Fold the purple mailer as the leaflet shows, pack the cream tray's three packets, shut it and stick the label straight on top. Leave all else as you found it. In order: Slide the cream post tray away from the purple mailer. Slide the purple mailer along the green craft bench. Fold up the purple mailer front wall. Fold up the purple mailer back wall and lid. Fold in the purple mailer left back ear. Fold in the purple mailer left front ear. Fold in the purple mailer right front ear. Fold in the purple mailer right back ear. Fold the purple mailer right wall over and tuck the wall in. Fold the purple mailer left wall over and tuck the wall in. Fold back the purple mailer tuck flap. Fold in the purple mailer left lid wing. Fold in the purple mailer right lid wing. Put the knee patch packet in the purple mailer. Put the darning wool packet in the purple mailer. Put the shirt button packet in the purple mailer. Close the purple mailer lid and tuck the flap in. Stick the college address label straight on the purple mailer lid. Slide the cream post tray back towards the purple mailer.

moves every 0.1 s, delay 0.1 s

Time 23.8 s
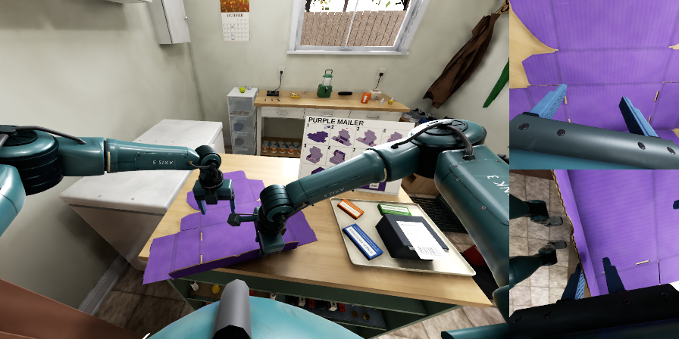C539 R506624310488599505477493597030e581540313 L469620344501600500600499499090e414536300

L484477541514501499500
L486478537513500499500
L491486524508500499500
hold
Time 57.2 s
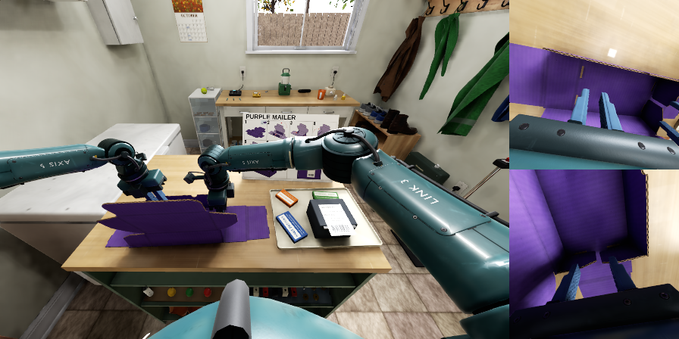C539 R475619338499600499494501600049e544544316 L421612345517598508598483507014e383535277

L460505533507499490500
L471516524505499492500
L483529514503499495500
L491538507502499497500
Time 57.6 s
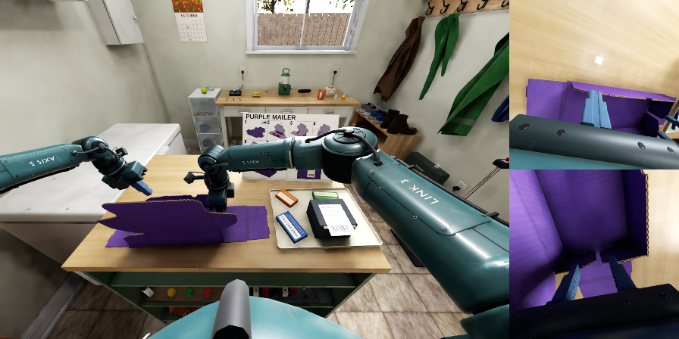C539 R475619338500600499494501600049e544544316 L406614358530594516595469506000e383542277

L493538504
L493539498498500501500
R500511502499500498500 L493539494
L494539492
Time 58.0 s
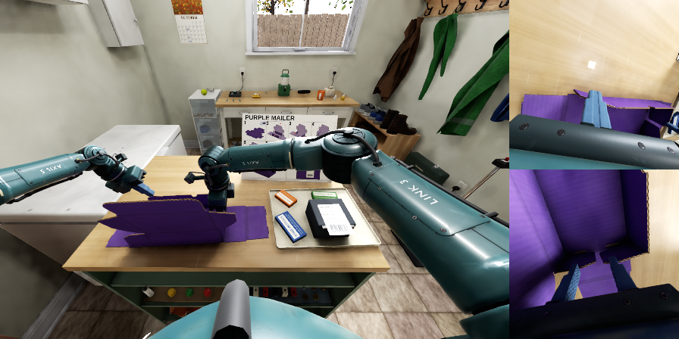C538 R474619339499600501494499600051e543545317 L403619363536591522592462505000e384548280

hold
R499511501498500499494 L494538489495501505500
R499511500 L494538478e493502490
R499512500 L496538466496501506500
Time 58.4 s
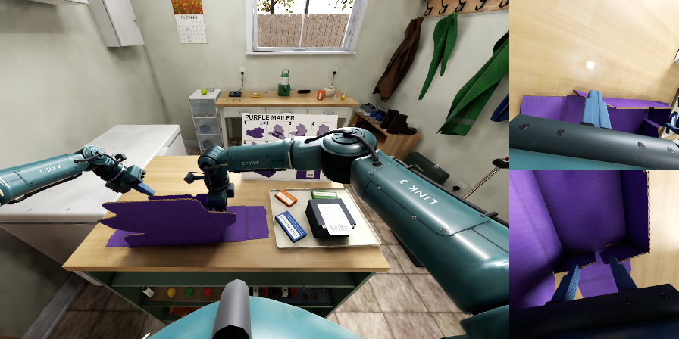C538 R474619339499600501495499600049e543544317 L403618363537590522592461505000e383548280

R499512500 L504537460496501505500
R497503503 L497504503499500500505
L495504515
R497503504500500500500
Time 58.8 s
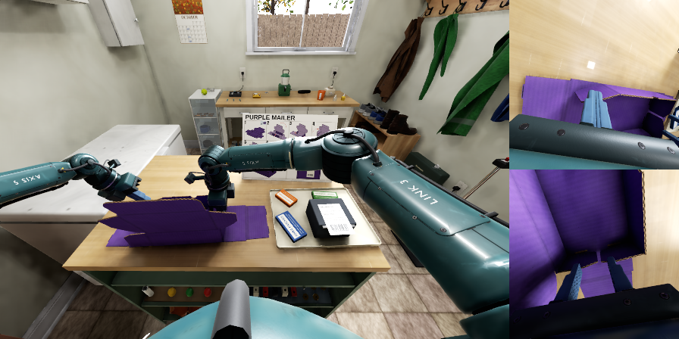C538 R475619339500600499495501600045e543544317 L403618355536590523592462506000e378545272

R501503500
hold
hold
R500505500499499500494 L502495501
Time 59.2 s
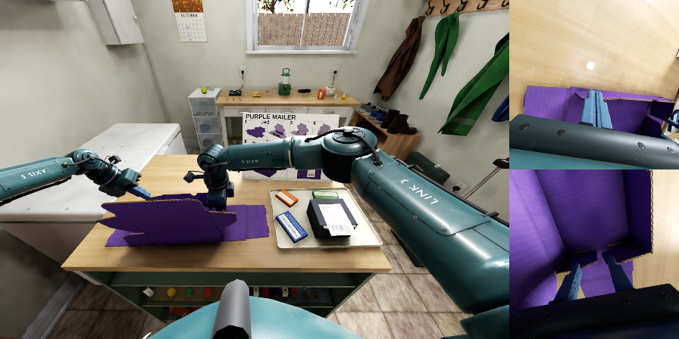C539 R475618338500600499495501600045e544544316 L403618357536590524592461506000e380546273

R500507499497499500500 L501489504
R501508500497499500500 L499493516497501502500
R501510500497499499500 L498507524494501504500
R501511500496499499500 L500520516495501504500
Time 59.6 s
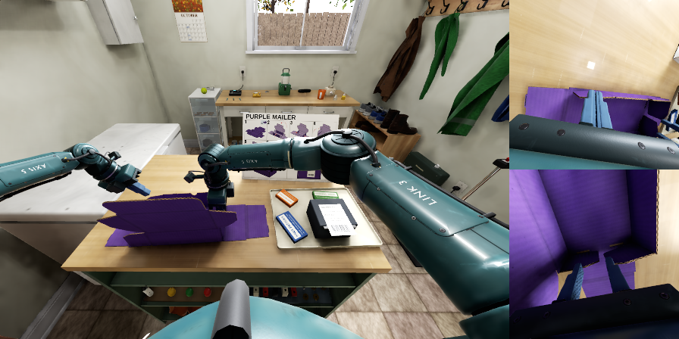C539 R475619338500600496494504600038e543545316 L403615360535591522593463506000e382545276

R501512500 L500526502
R501512500498500500500 L499529494
L500527494
L500517497
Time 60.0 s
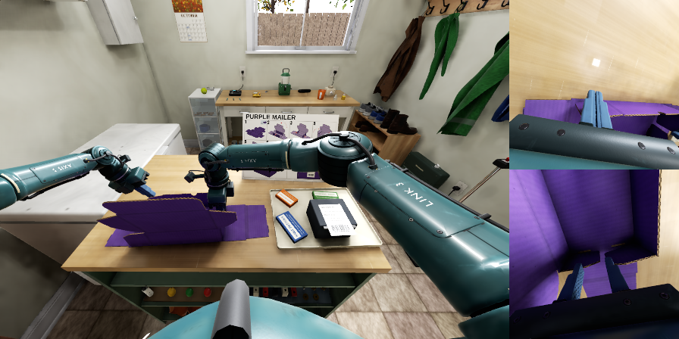C539 R475619338500600492493508599037e542546316 L403624363532593518594466506000e388550282

hold
L499502501
hold
L503501501
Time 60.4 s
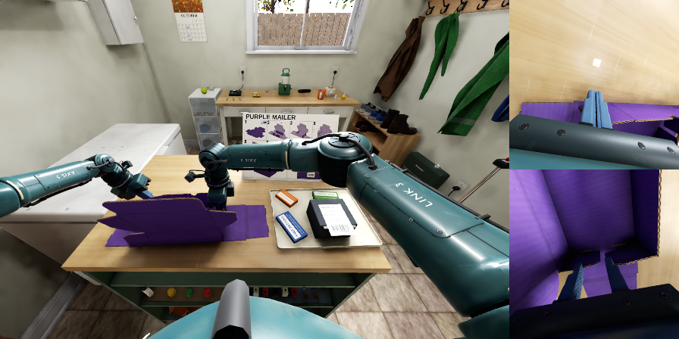C539 R475619338500600491494509599037e542546316 L403628362532593518594467506000e388551282

L517496503498500500500
L532491504497501500500
L541488505497501500500
L538490504497501500500e510487511
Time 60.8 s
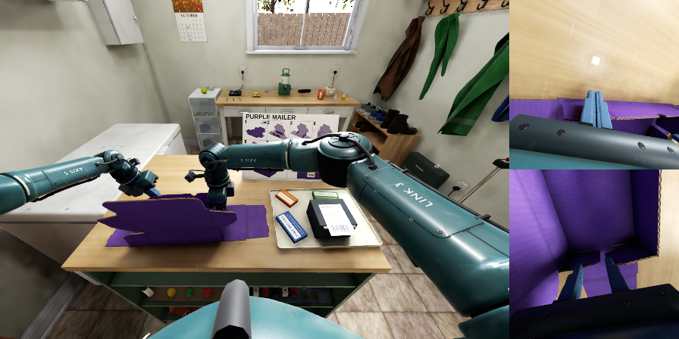C539 R475619338500600491494509599037e542546316 L412625363532593515594467506000e389550283

L524494501e506489507
R501512500500499499500 L509498497e499495500
R501512500499499499500 L501501493499500500500e494500494
R501512501498500499500 L501502493e495499495
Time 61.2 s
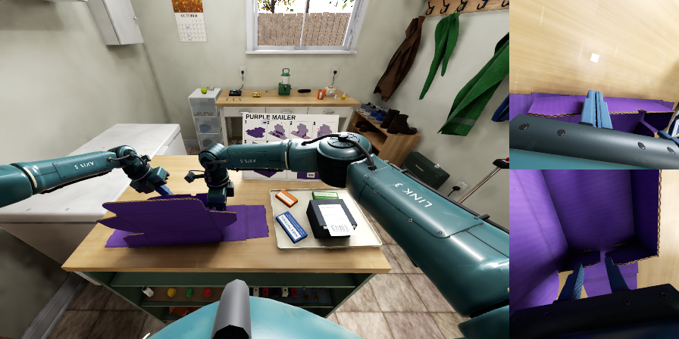C539 R475620338500600491493509599037e542546316 L420623362532594513594467507000e391546286

R501513501497500500500 L501502496e497500497
R501513501497500500500 L499502499
L489503501
L478504504500500500500
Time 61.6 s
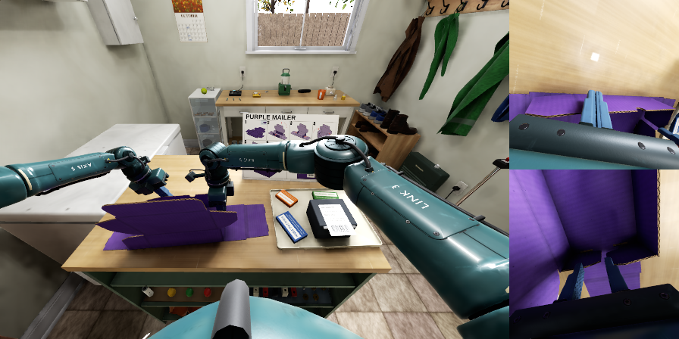C539 R474620338500599486493514599036e541548315 L420623360532594513594467507000e390546285

L471507503502499499500
L471511501503499499500
L471513499503499499500
L472513499503499499500
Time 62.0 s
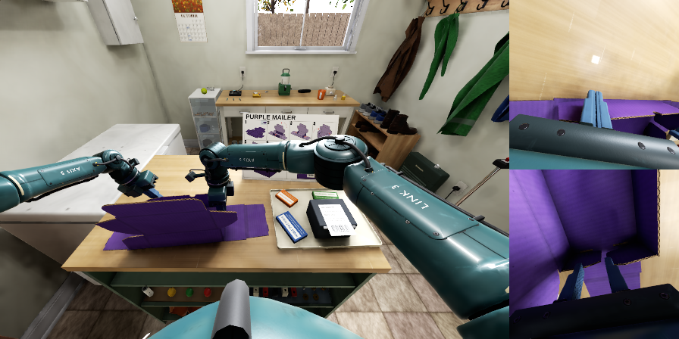C539 R475620338501599486493514599036e541548315 L409626361533593516594466506000e388549283

L482509500
hold
hold
hold
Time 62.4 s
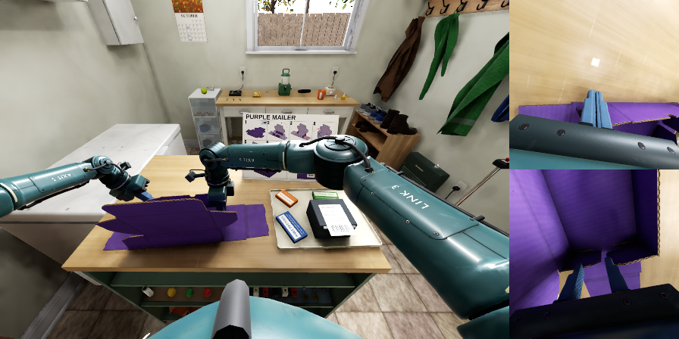C539 R475620338501599486493514599036e541548315 L403628360533592518593465506000e386551280

hold
hold
L499503503
hold
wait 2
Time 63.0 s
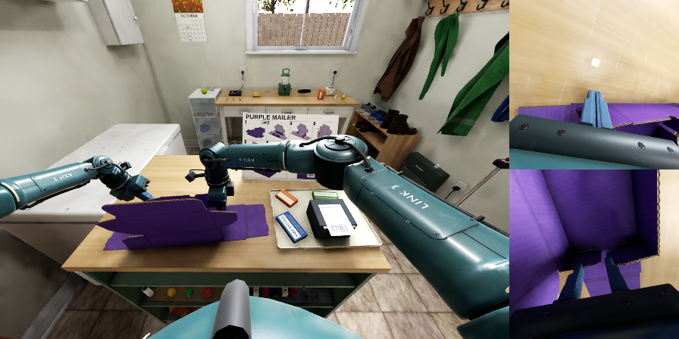C539 R475620338501599486493514599036e541548315 L403629361533593518594465506000e387551281

R501513500497500499500 L500502488500498501500
R501513499495500499500 L500501474501497501500
R501513499 L504500468502497501500
L509500470502498500500
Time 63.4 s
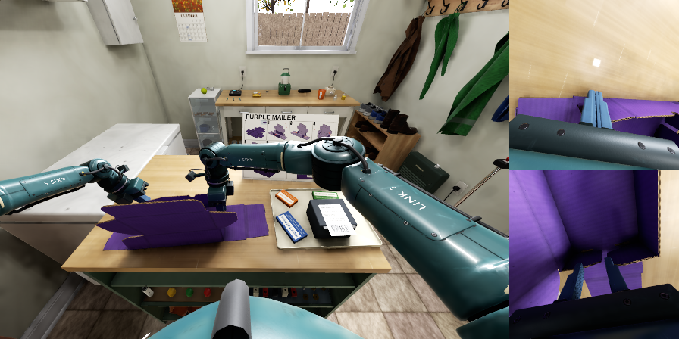C539 R474620337501598483494517598036e539548315 L403629355532593520594466508000e382549275

L518500475502499499500
L524501480502499499500e491490485
L530501488502499499500e497493496
L533501496502499499500
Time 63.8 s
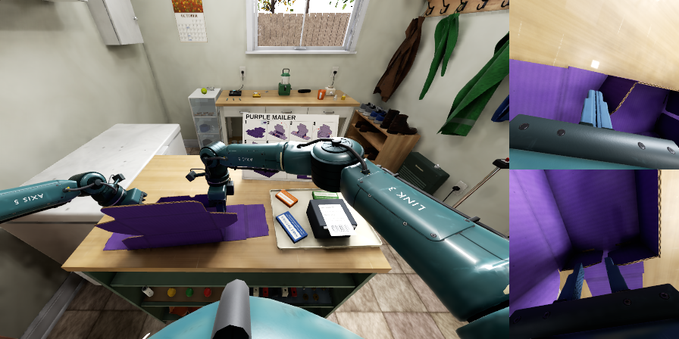C539 R475620337501598482494518598036e539549315 L410629344532592524593465509000e375546266

L533501506502499499500
L531501515502499500500
L526502523
L518502525501500501500
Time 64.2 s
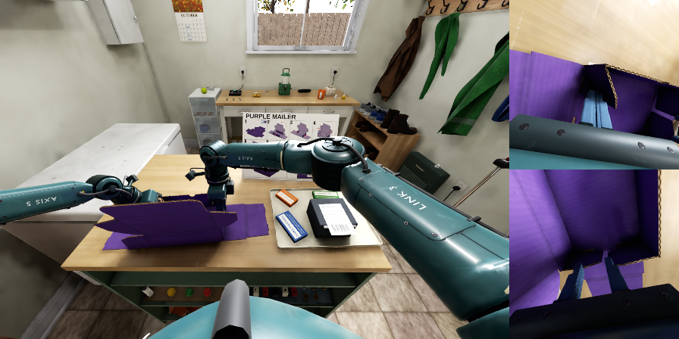C539 R475619337501598482494518598036e540548315 L423628345532591528593465510000e378544270

L500501505500500500500
R501513500500499500500 L483500480499501497500
L474501464496502491500
L474502460493504485500
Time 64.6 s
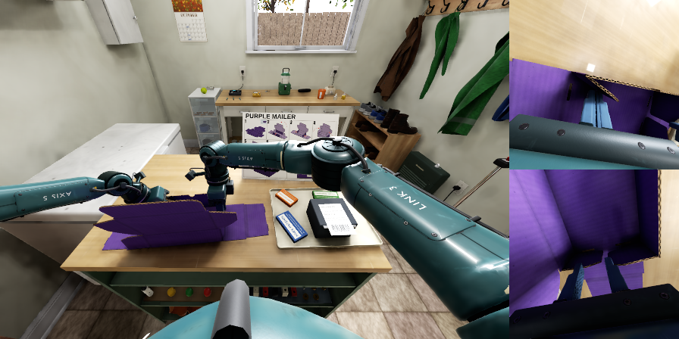C539 R474619337501598482493518598036e539548315 L424628346532591527593464509000e378544271

L469502462492505485500
L463500467493505488500
L459500471494504492500
L458500473494504495500e494498482
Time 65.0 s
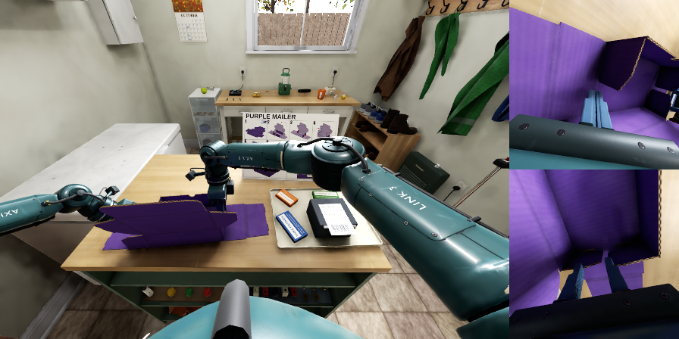C539 R475619337501598482493518598036e540548315 L412628330550585517585448509000e371548256

L466501473494504497500e496496486
L478501473496503497500
L494502474497502496500
L508502477498501494500
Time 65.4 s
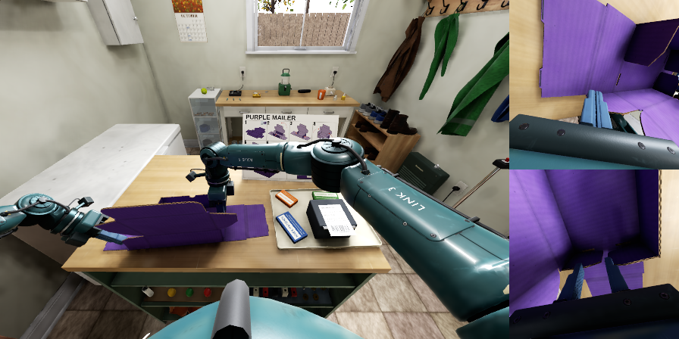C539 R475620337501598482493518598036e539549315 L398629318556582508582443508000e369548248

L521502490500501490500
L526503503501501487500
L518502519500501492500
L507501528498501499500
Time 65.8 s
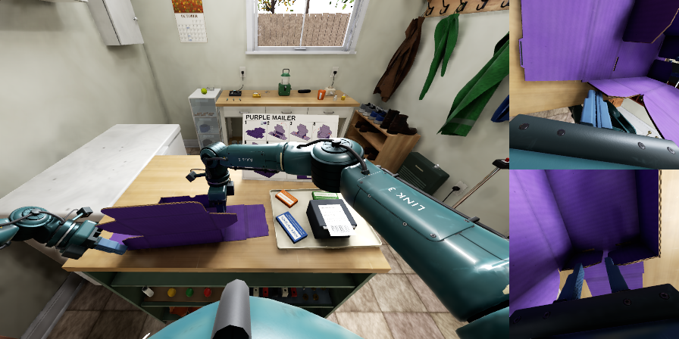C539 R475620337501598482493518598037e539549315 L405629313567574507574433507000e368549245

L505500531496502504500
L510501530495503506500
L516501527495503508500
L521501522495503509500e513493531
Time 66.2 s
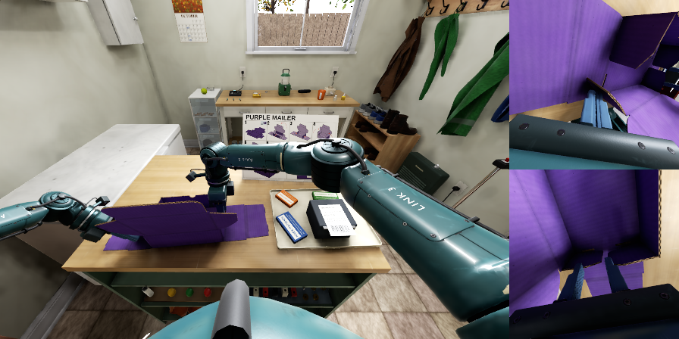C539 R475620337501598482493518598036e539549315 L409629324565576501576435508000e372551258

L525501516494503510500e513491528
L528501510493503511500
L529502502492504510500
L529501496492504509500
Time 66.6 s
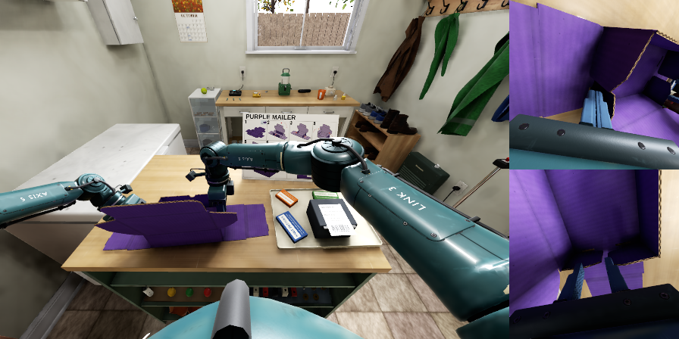C539 R475620337501598482493518598036e539548315 L419628330553585492585448509000e378548270

L527502487491504508500
L524501483491504506500
L514502487
L505501496498501501500
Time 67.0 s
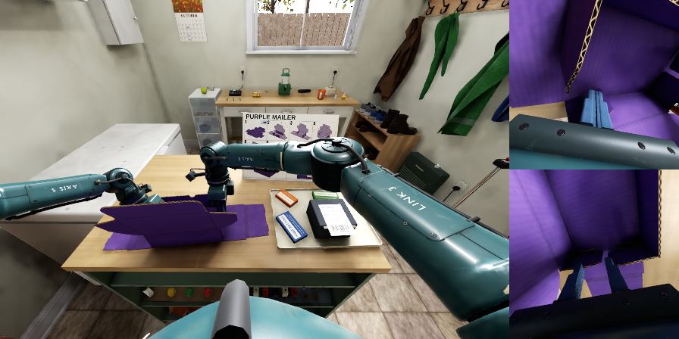C539 R475620337501598482493518598036e539548315 L430629326542588478591460510000e382546276

hold
hold
L487500511504498496540
L475497519508497495540
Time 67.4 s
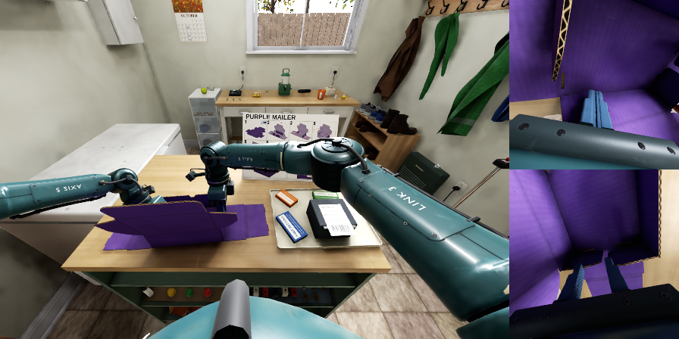C539 R475620337501598482493518598036e539548315 L431628324540588477591461510000e382545277

L475486518509496498540
L485474511509496503534
L489467508508496507500
L484469508507497510500
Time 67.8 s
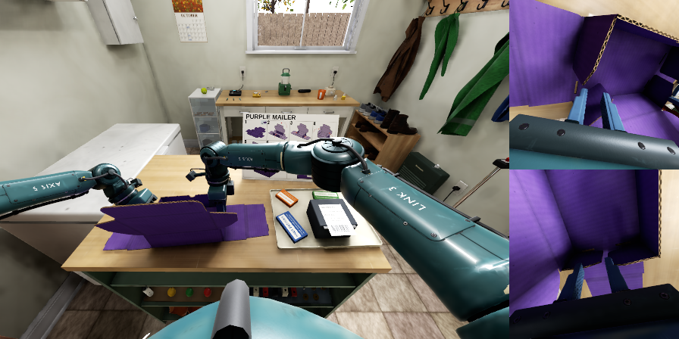C539 R475620337501598482493518598036e540548315 L423623330543590490590458509028e378543271

L470482513505498513500e498484496
L456496518503498515500e502488502
L449505520502498514500e503495504
L449510518502499513500e503501505
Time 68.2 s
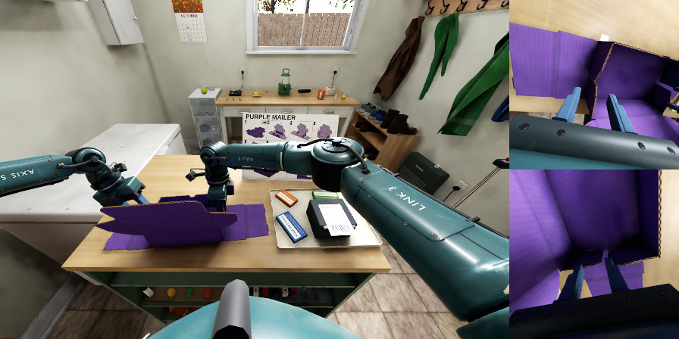C539 R475619337501598482493518598036e539548315 L411614335527596499596473509044e377537268

L454521513501500509500e504506507
L456530509500500506500
L457535507500500505500
L462532507500500504500
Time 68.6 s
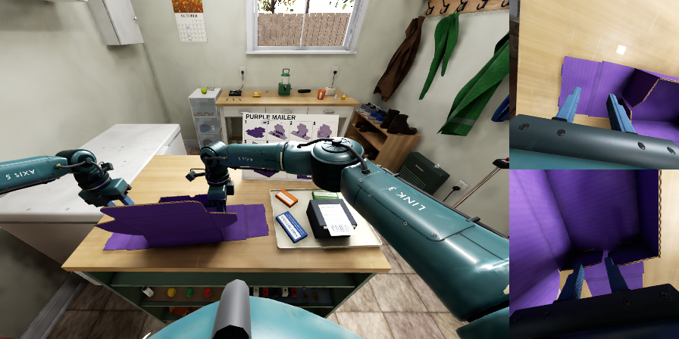C539 R475620337501598482493518598036e539549315 L391621340513599501599487510044e378539271

L476521505
L490509503
L499502501500500501500
L500501501
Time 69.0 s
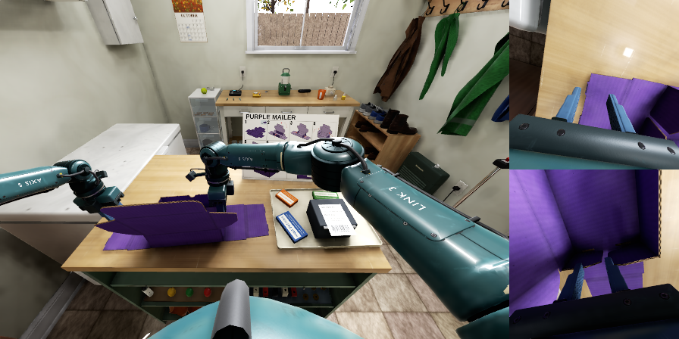C539 R475620337501598482493518598036e539548315 L381629342510600501599490510044e380544274

hold
L500502501
L501507502
L502513502
